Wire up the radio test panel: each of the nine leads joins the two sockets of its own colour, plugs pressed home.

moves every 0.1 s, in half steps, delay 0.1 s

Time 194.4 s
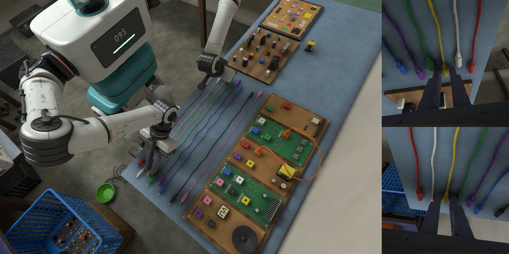C562 R445684299465582454579500439019e422586290 L527683406534582546421500561018e527593437

hold
R500502500502500500482 L500500500500500500482
hold
R500502500500500500500
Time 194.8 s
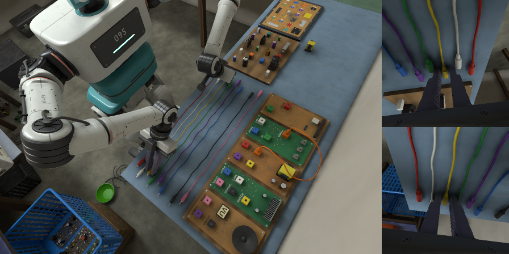C562 R445684299465582455579500439018e422586289 L526684406534582546421500561018e527593437

hold
hold
hold
R500498500 L502496500
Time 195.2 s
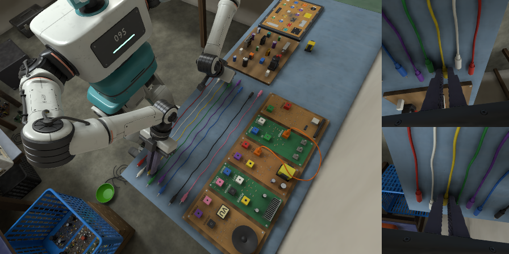C562 R445684299465582455579500439011e422586290 L526684406534582546421500561010e527593437

R502476500 L499476496
R504448501501502498500 L498450490496500501500
R511428501505506488500 L493428481486494502500
R517416502509512479500 L491416471476488504500
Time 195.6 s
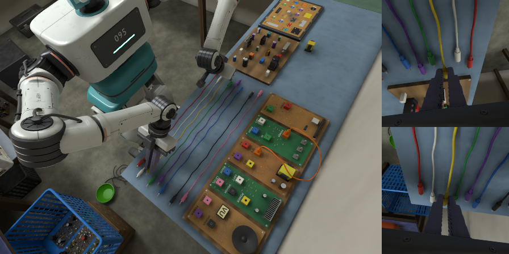C562 R446677300466583456579499438011e420583289 L526677405534583544420501560010e527590439

R525414500512514472500 L490414459472486505500
R531420498513514472500 L487420450470484505500
R534426497513514472500 L485426442469484506500
R538432496513516472500 L486430437467486506500e490470517
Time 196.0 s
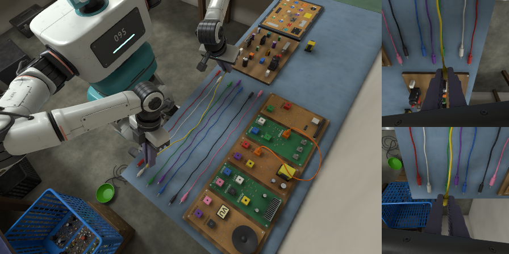C562 R452659300480592467571490430011e405574285 L524658395527592528414510550010e525582447

R542436495513516470500 L487436431469486506500
R546440492513516470500e458488496 L487440425469484506500
R551446489515514469500e464494497 L490446422469484506500
R558450485513514470500e474500496 L494450419467486506500
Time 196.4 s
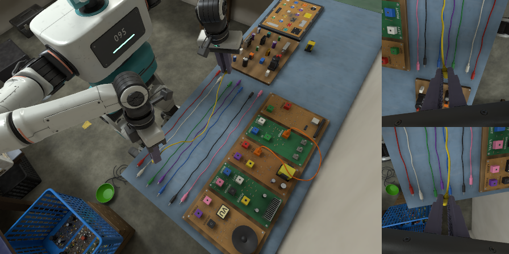C562 R461645298499598478559483421011e394571284 L521644380520598507408517536010e523576448

R563456482513516470500e484504496 L501456415467486506500
R569462478513516470500e490508494 L506462412467484506500
R574468473513514470500e497510495 L510470409466484505500
R576474468513514470500 L514474408468486504500
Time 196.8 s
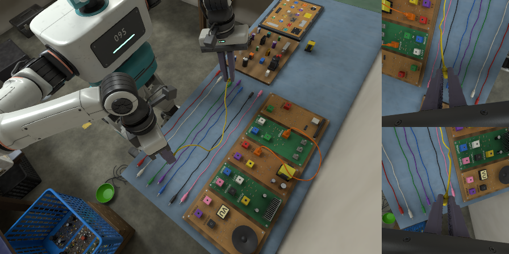C562 R475635294519597488545480413011e390572283 L521635361516598485404519521010e523575445

R580478467513514470500 L519478406466486505500
R584482464512516468500 L523482405466484505500
R585488462512516468500 L526486407467484506500
R587490459512514468500 L530490406467486506500
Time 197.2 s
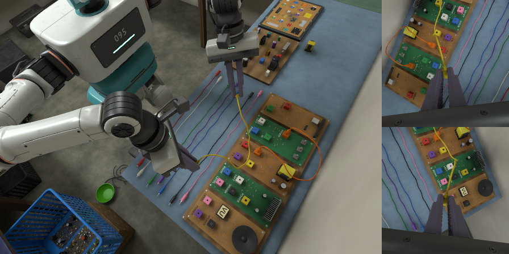C562 R493631287539592494530481406011e392575282 L526631340516592464402518505010e523577440

R589496459513514470500e522522496 L532496405466486505500
R589498461515516469500e526522497 L532500407466484505500
R589502461514516467500e526530496 L530504408466484505500
R587510459512514468500e532534496 L530510408466484505500
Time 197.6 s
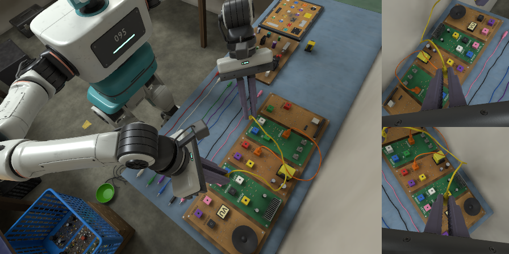C562 R512630278558581498515487402011e398581281 L532630320517581445401513489010e523582433

R583526462513514470500 L529524410466484505500
R576540466512516468500 L525540419466484505500
R548564479512516468500 L513566447466484505500
R518584497512514472500 L501586479470486504500
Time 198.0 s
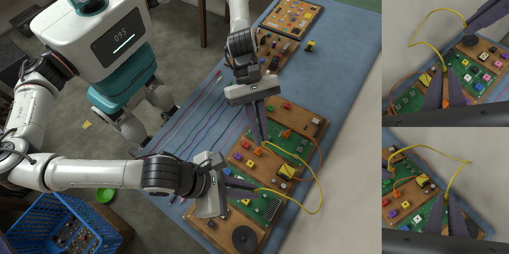C562 R529637270575566498502495400011e404589280 L538636301522566429403505475010e524590425

R498596509508510482500 L490596501480492503500e512560515
R493596512504504491500e493524496 L487596505490498501500e506558509
R492582508e497530497 L491584506e505550503
R493566506e500530498 L495566505500500500500
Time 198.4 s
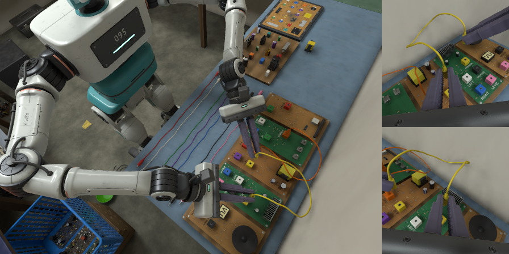C562 R529657271582557496496500400011e401598278 L536656301525557422405500470010e526603428

R495550503 L497548505
R497534503 L497536503
R499518502 L498518500
L498506500
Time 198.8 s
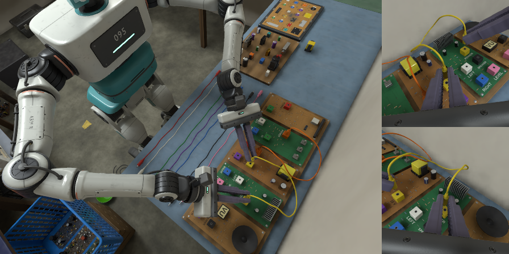C562 R528666272582557496496500400011e402604278 L536666302525557422405500470010e526610428

hold
hold
hold
hold
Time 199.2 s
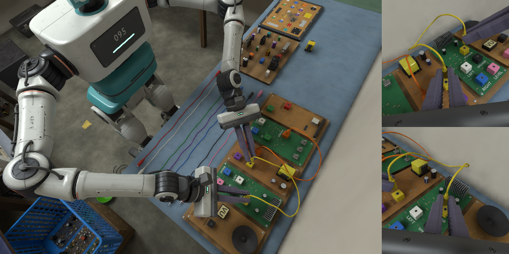C562 R528666272582557496496500400011e402604278 L535666302525557422405500470010e526611428

hold
hold
hold
R499510494 L502510501
R498520490 L504518501
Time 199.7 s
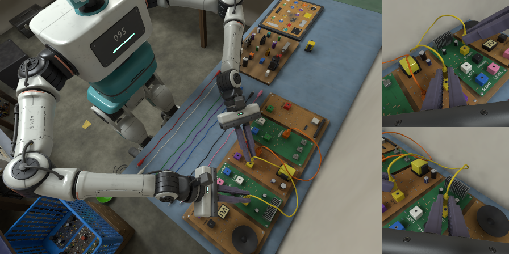C562 R528666272582557496496500400011e402604278 L535666302525557422405500470010e526611428

R500520494 L504520501
R501514498 L500514500
R500510500 L500512500
R498512500 L500512500
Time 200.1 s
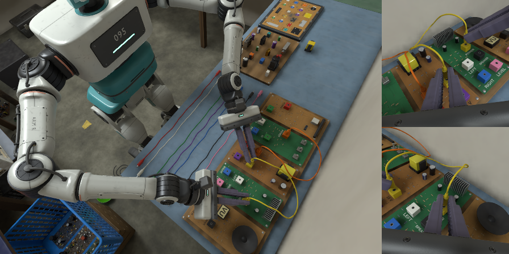C562 R528670271582557497496500400011e402606278 L536670302525557422405500470010e525614428

R498520499500500502500 L500518502502500501500
R496530499501500506500 L501528504505500503500
R494542500500500508500 L500542506509500502500
R494554500501500510500 L500552506
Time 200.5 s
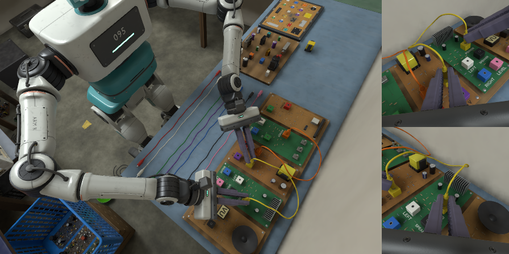C562 R528671271582557497496500400011e403607278 L536671302524557422404500470010e525615427

R492554500501500512500 L500554506511498503500
R492542500 L500542506510498506500
R494528500502500508500 L500528506507498504500
R498514499501500506500 L501514504505500503500e502490500
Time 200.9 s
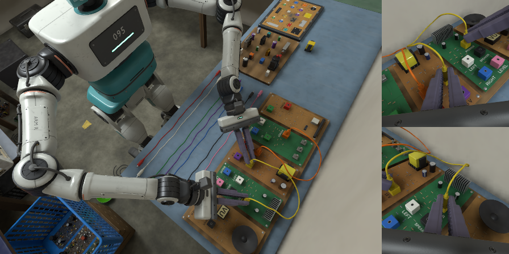C562 R528673271582557496496500400011e403608278 L536673302525557421405500470010e525617427

R498504499501500504500 L500502502504500501500e502486500
R500494500 L500494500502500500500e501488498
R500492500e500488500 L500492500
Re504488501
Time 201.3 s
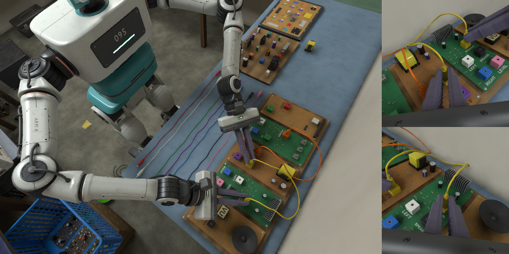C562 R528673271582557497496500400011e403608278 L536673302525557422405500470010e525615427

R500492500500500498500
hold
hold
R498492500500500498510 L500492500498500500510
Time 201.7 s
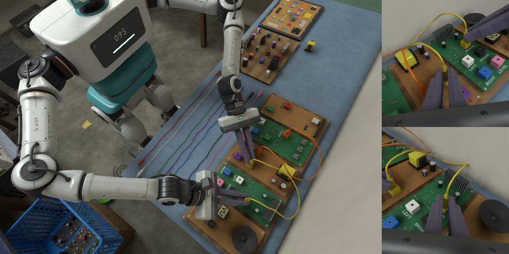C562 R528673271581558497496500400011e403607278 L536673302524558422405500470010e525614427

R498492500500500498508 L500492500498500500508
hold
hold
R492504500 L498502507
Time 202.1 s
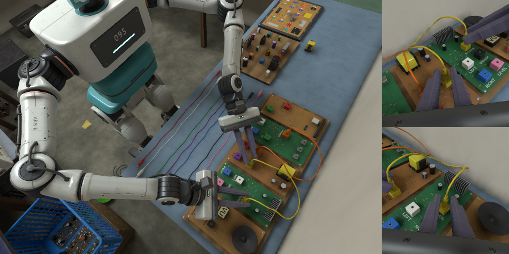C562 R528671271582557497496500400019e403606278 L536671301524557422405500470019e525614427

R479492499 L495490522502500500500
R461470502497498505500 L491468539506502499500
R451456502492492517500 L490452548516508496500
R449458503488486528500 L493452551528514495500
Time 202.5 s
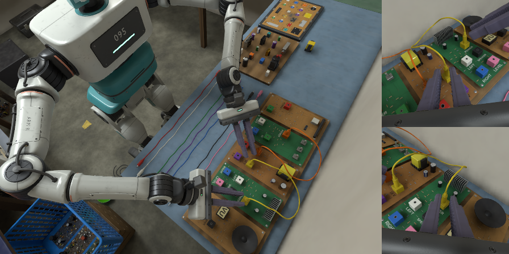C562 R523667271580560497497498400019e398604277 L535666307524559423404502472018e527611431

R453460504488484532500 L497452552536516495500
R454462506486484533500 L499450554538516494500
R458464505486484533500 L504450555536516495500
R459470502486484533500 L510454555536516495500
